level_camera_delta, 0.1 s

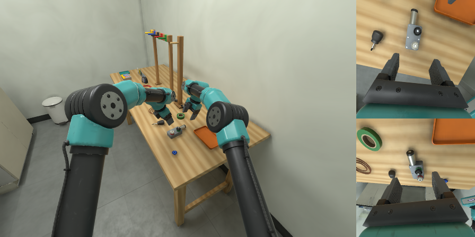R 70 573 775, -31 95 -2, 57 17 -80, 70. L -66 545 693, 30 93 22, 59 1 -81, 70. Camera 714, 0 62 79, 100 0 0

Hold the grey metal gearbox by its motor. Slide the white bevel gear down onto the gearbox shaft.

done
